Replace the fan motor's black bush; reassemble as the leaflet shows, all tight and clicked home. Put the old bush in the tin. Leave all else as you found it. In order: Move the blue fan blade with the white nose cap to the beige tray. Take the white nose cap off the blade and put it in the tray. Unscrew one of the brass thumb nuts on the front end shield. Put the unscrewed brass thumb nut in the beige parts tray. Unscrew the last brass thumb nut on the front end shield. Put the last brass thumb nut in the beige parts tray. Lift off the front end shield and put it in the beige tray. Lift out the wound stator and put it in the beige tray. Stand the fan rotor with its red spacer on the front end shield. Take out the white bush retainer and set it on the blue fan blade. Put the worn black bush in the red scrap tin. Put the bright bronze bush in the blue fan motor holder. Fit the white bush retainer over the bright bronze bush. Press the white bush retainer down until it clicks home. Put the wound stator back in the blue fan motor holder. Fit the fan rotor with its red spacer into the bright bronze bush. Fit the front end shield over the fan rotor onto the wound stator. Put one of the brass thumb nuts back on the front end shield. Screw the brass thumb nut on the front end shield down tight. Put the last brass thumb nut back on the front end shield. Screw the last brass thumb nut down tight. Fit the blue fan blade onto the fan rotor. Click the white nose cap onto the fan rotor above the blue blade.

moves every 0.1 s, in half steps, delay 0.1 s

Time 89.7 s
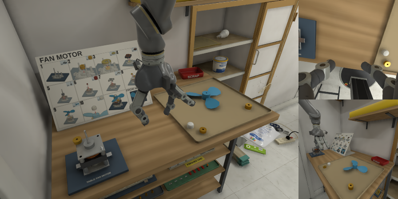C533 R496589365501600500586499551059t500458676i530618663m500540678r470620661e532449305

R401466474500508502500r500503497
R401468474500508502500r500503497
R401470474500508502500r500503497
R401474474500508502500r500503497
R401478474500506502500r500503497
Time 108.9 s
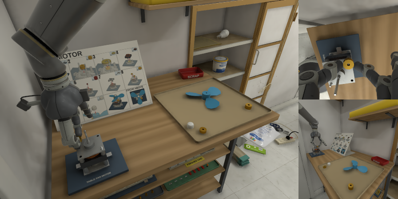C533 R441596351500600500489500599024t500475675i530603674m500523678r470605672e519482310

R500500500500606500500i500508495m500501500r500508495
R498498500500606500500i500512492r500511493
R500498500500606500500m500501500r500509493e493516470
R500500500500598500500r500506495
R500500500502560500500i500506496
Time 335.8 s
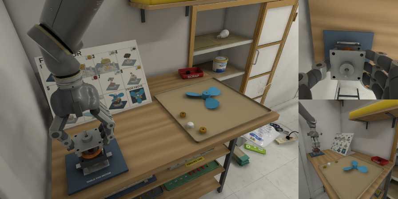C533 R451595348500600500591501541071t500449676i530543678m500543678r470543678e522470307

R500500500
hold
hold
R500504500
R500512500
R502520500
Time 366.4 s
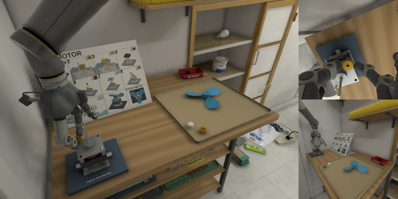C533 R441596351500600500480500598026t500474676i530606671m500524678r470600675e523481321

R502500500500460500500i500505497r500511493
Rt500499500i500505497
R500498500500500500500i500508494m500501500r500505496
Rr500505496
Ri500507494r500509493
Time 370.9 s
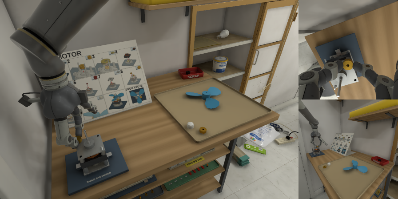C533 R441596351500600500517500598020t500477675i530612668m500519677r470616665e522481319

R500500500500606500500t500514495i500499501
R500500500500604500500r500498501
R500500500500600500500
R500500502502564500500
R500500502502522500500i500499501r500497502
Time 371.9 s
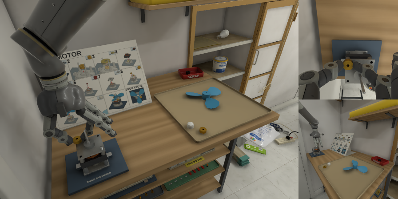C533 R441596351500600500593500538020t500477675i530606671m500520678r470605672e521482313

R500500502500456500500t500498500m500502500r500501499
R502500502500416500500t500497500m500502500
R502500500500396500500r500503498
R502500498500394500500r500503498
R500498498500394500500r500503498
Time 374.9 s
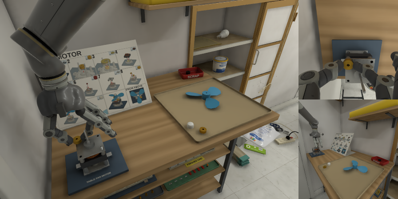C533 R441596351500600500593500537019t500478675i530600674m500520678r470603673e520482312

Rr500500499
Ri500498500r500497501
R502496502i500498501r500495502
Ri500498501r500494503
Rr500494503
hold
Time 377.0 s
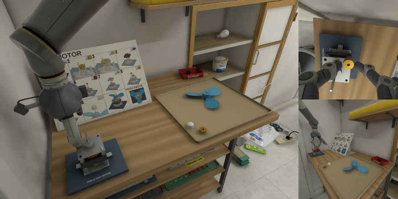C533 R441596351500600500455500589028t500473676i530617663m500524678r470618663e524481322

Rt500503500i500508493m500497500r500507494
R500500500t500504500m500495500
R500502502500502500500t500504500
Rt500504500m500499500
R500500500500508500500t500503499i500499501m500494498r500499501
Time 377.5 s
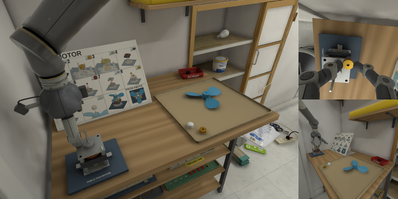C533 R441596351500600500456500590022t500476676i530624657m500522678r470624657e524481322

R500500500500544500500t500509497i500496503m500486495r500495505
R500502500500584500500t500513495i500493506m500478491r500493506
R500500500500602500500i500492506r500492506
R500500500500606500500t500514495i500492506m500479492r500492506
R500500500500606500500i500492506r500492506e496500485
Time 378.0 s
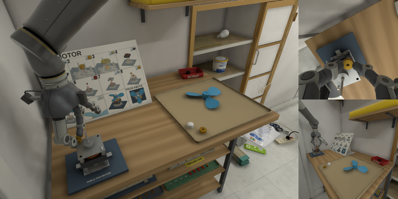C533 R441596351500600499529500596019t500477675i530616663m500519677r470616664e522482318

R500500500502604500500i500492505r500492505
R500500500502604500500i500492505r500492505
R500500500500600500500i500492505r500492505
R500500502500564500500i500493504r500492505
R500500502500522500500i500494504r500492505
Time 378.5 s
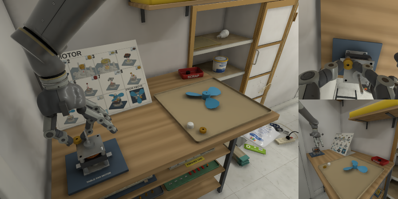C533 R441596351500600500592500539019t500477675i530605670m500520678r470604672e521482313

Ri500494504r500493504
Ri500494503
Rt500511496m500483493r500498501
Rt500504499i500500499m500493498r500501499
Rt500499500i500505498m500501500r500502499
R500500502500498500500t500498500i500505498m500502500
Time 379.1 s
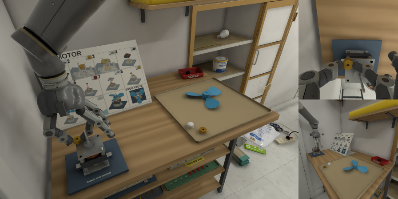C533 R441596351500600499593500537020t500477675i530598674m500520678r470598675e521482313

R500500500500492500500t500497500m500503500
R500502500500456500500
R502500500500416500500
R502500500500398500500i500507496m500501500r500508495
R500500500500394500500i500509495m500501500r500510494
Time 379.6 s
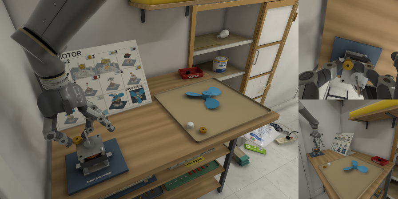C533 R441596351500600500568500573026t500474676i530602672m500524678r470600674e522481316

R500498500500394500500i500508495
R500498498500394500500
R500500500500394500500i500504497r500504497
R500500500500400500500i500508494r500509493
R502500500500436500500t500499500i500510493r500511492
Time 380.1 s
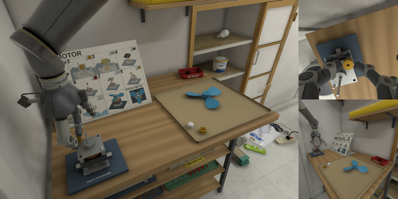C533 R441596351500600500472500596027t500474676i530612666m500524678r470611668e523481321

Ri500509493m500501500r500511492
R500498500500498500500i500507495r500507494
Rr500504497
Rt500503500i500503498m500497500r500502498
Rt500505500m500495500
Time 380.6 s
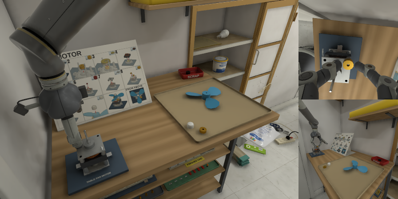C533 R441596351500600500455500589029t500473676i530624658m500525678r470621660e524481322

R500500500498502500500r500503497
R500500500498504500500t500505500m500496500
R502500502500508500500t500503499m500493498r500502498
R502498500500542500500t500508496i500497503m500485494r500499501
R500500500500584500500t500513495i500493506m500479491r500495504
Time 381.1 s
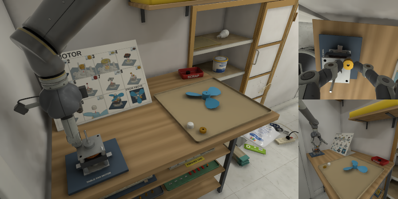C533 R441596351500600500462500592021t500476676i530623659m500521678r470621660e523481321

R500500500500602500500t500513495i500490508r500492506
R500498500502606500500t500514495i500491507m500479492r500491507
R500498500502606500500i500492506r500492506
R500498500500604500500i500493505r500492505
R500500500500604500500i500494504r500496503
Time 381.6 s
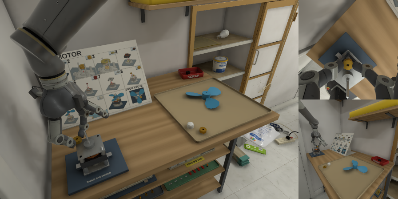C533 R441596351500600500556500583019t500477675i530612668m500520678r470611668e521481316

R500500500500600500500i500497502
R500498500500566500500i500498501r500497502
Ri500498501r500499500e500500502
hold
Ri500497502
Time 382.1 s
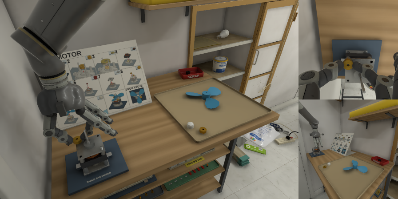C533 R441596351500600499593500537019t500478675i530606671m500520678r470603673e521482314

Rt500511496m500483493r500505497
Rt500504499i500499500m500493498r500503498
R500500502500494500500t500499500i500501499m500501500r500501499
R500500500500458500500t500498500m500502500
R500500500500416500500t500497500m500503500
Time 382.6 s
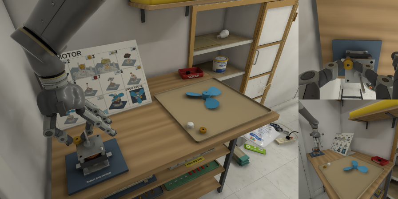C533 R441596351500600500590500543022t500477676i530604672m500522678r470603673e521482314

R502500500500396500500
R502500500500394500500t500498500i500503498r500503499
R500500500500394500500
R500498500500394500500
R502500500500396500500i500507496m500501500r500507496
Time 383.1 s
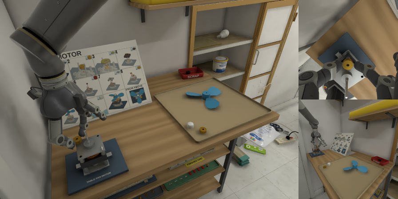C533 R441596351500600500513500599027t500474676i530607670m500524678r470606672e523481320

R500500500500400500500i500511492r500512492
R500498500500434500500i500512491r500509493
R500498500498476500500i500505496r500507495
R502500500t500499500i500505496r500510492
Ri500505496
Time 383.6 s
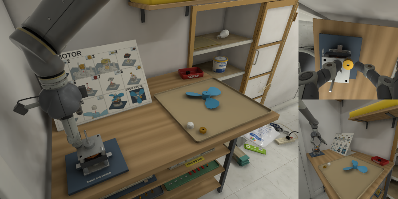C533 R441596351500600500454500589028t500474676i530617664m500525678r470617664e524481322

Ri500505496r500506494
Ri500505496r500503497
Rt500504500i500505495m500495500
R500500500500502500500
Rt500504500m500495500
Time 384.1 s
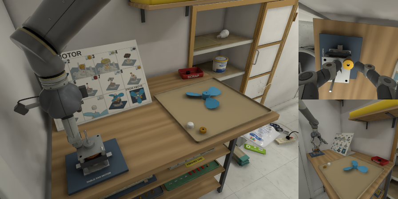C533 R441596351500600500455500589026t500474676i530623659m500523678r470624657e524482322

R502500500500504500500t500504500m500499500
R502500500500520500500t500504499i500499501m500492497r500498501
R500502500500560500500t500509497i500495505m500484494r500493506
R500502500500592500500t500513495i500493506m500477490r500493506
R500500498500604500500i500493506r500492506
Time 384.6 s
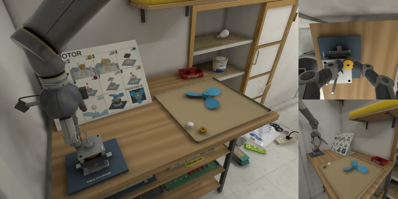C533 R441596351500600499486501599020t500477676i530623659m500520678r470621660e523482320

R500500500502606500500t500514495i500492506m500478491r500492506
R500500500502606500500i500492506r500492506
R500500500500606500500i500492506r500492505
R500500500500604500500i500492505r500492505
R500500500500588500500i500492505r500492505
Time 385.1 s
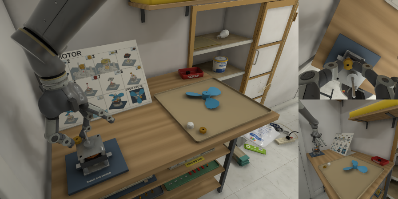C533 R441596351500600500571500571019t500477675i530612667m500520678r470611668e521482315

R500500500500546500500i500493504r500492505
Rt500513495i500492504r500492504
Rr500493504
R500500500502500498500i500494503r500494503
Ri500494503r500496502
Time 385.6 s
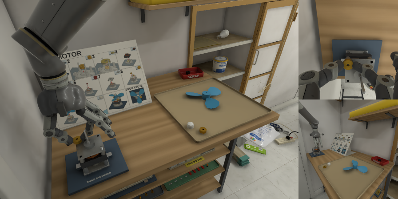C533 R441596351500600499593501537019t500477675i530601674m500520678r470599674e520482313

R500500502500500500500
Rt500508497i500498501m500486495r500499500
R500500500500498500500t500501500i500503499m500498500r500502499
R500500500500480500500t500499500i500504498m500501500
R500500500500440500500t500497500m500502500
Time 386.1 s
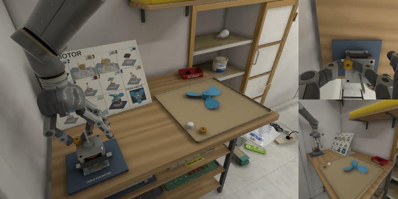C533 R441596351500600500592500539021t500477675i530597675m500521678r470596676e520482313

R502500502500406500500t500497500i500501499m500502499
R502500502500394500500
R500500500500394500500
R500498500500394500500
R500498500500394500500i500503498m500501500r500504498
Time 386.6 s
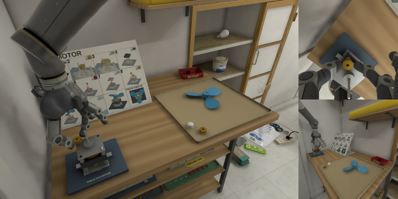C533 R441596351500600500525500597026t500474676i530599674m500523677r470597675e522481318

R502500500500396500500i500513493r500513493e508500528
R500500498498412500500i500518489m500501500r500517490
R500498500498452500500t500499500i500518488r500516490
R502500500500486500500i500513490r500515489
Ri500509493r500511491
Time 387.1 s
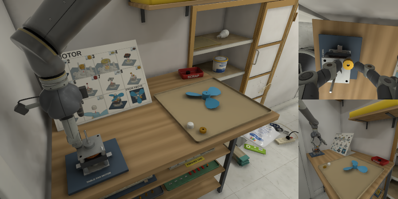C533 R441596351500600500454500589027t500473676i530617663m500524678r470614665e524481323

R500500500r500508493
Ri500503497
hold
Ri500501499r500501499
Ri500505496
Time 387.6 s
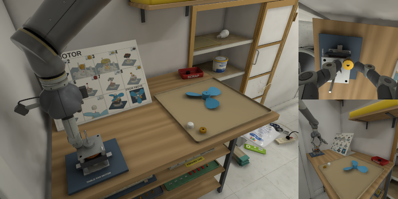C533 R441596351500600500455500589028t500473676i530622660m500524678r470624657e524481323

Ri500505496
Ri500503497r500501500
hold
hold
R500500500500502500500t500505500m500496500
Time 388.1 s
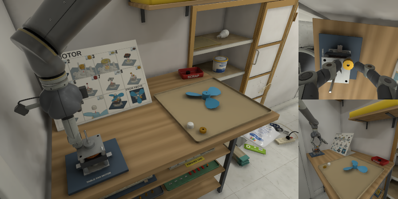C533 R441596351500600500455500589028t500473676i530623659m500524678r470625656e524481323

hold
R500500500500502500500
R502500500500510500500t500501500m500501500
R502500500500546500500t500505498i500501499m500492497r500498502
R500500500500586500500t500510496i500498502m500484494r500494505
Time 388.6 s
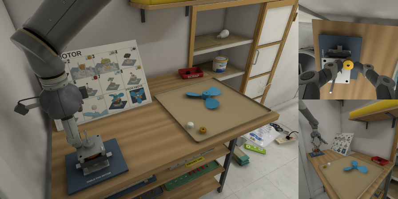C533 R441596351500600500463500593023t500476676i530622660m500522678r470625657e523481322

R500498500500604500500t500514495i500494505m500478492r500492506
R500498500500606500500t500513495i500492506m500480492r500492506
R500498500500606500500t500513495i500491506m500480492r500492506
R500498500500604500500i500494505r500492505
R500498500502604500500i500498501r500492505
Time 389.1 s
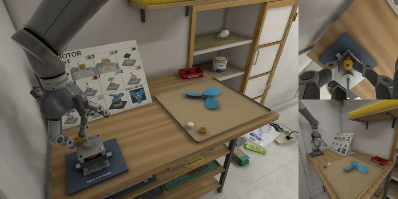C533 R441596351500600499558500582019t500477675i530609670m500520677r470614665e521482316

R500498500502598500500i500501499r500492505
R500498500500560500500i500499501r500492505
R500498502500520500500i500495503r500492505
Ri500495503r500492504
Ri500498501r500492504
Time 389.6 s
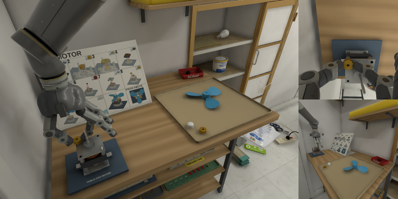C533 R441596351500600500593500537019t500477675i530606672m500520677r470602673e520482313

Rt500510497i500500499m500485495r500496502
R500498500500498500500t500503499i500501499m500495498r500502499
R500498500500490500500t500499500i500501500m500501500r500505498
R500498502500452500500t500498500m500502500
R500500502500412500500t500498500
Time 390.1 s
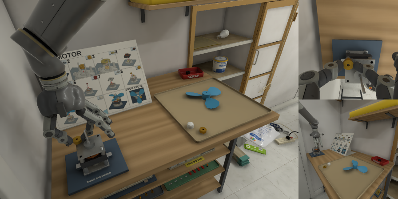C533 R441596351500600500590500545022t500476675i530606671m500522678r470601673e521482314

R502500500500396500500
R502500498500394500500
R502500498500394500500
R500500500500394500500i500501499
R500500500500396500500
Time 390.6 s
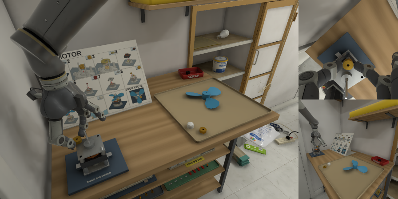C533 R441596351500600500511500599025t500475676i530605672m500523678r470602673e523481319

R500500500500404500500i500503498r500501499
R502498500500438500500i500506496
Ri500506496
Ri500505496r500502499
Ri500505497r500502499
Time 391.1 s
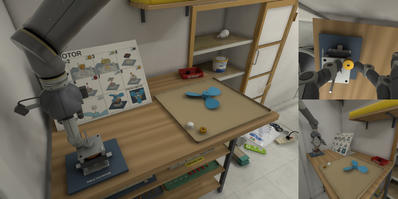C533 R441596351500600500454500589025t500475676i530605672m500523678r470603672e524481322

Rt500503500i500520485m500498500r500522485
Rt500504500m500496500
R500500500500502500500
Rt500501499i500506495m500497499r500505495
R500500500500508500500t500506498i500498502m500489496r500497503
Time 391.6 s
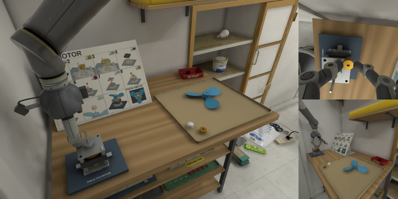C533 R441596351500600500456500590022t500476676i530624658m500522678r470624658e524481322

R500500500498544500500t500512495i500493506m500481492r500493506
R500500500498584500500t500513495i500491508m500480492r500492506
R500500500500602500500t500514495i500491507m500480492r500491507
R500500498502606500500i500492506r500493505
R500500500500606500500i500493505r500497502
